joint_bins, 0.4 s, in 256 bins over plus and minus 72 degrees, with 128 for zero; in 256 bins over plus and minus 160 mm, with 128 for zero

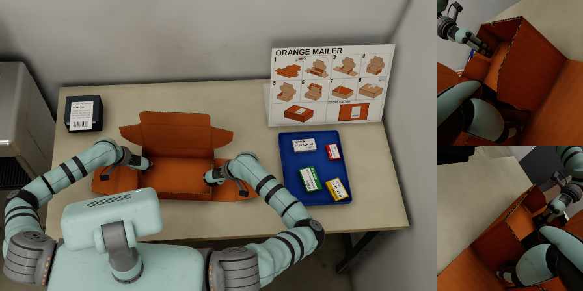R joints 35 50 -46 96 101 -66 -42, 436 -166 36, 14 0 -99, -2 100 0, 0, tips 14 33 104, 17 43 105, 3 43 105. L joints 41 36 -49 87 86 -60 -42, 482 77 24, 28 -1 -96, 4 100 0, 0, tips 13 -33 104, 17 -44 105, 1 -42 104. Torso joints 285. Base. Camera -238 -185 1572, 47 1 -88, 6 -100 3

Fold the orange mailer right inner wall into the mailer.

128 126 128 124 128 128 125 0 127 128 128 128 128 128 128 128 128 115 129 131 143 89 146 130 0 128 128 128 128 128 128 128 128 128 128 128 128 128
